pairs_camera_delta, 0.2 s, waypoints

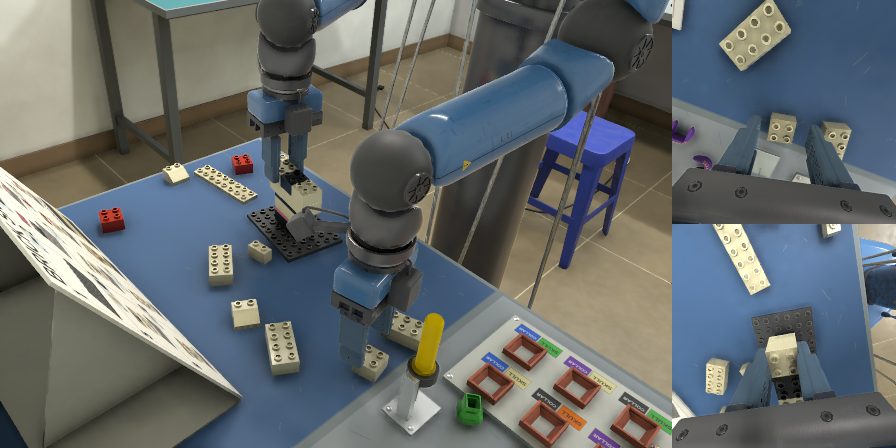R -77 -82 853, -7 80 59, 82 -29 49, 31. L 35 130 658, -7 80 59, 55 -47 69, 52. Base. Camera 539, 7 -80 -59

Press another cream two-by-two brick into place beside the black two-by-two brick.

R: position x=-1 y=+5 z=+4 rotation rx=+0.1 ry=+0.3 rz=-0.4 grip=+10 | L: position x=-1 y=+1 z=-1 rotation rx=+0.1 ry=+0.1 rz=-0.1 | base forward=+0 left=+0 turn_left=+0.0
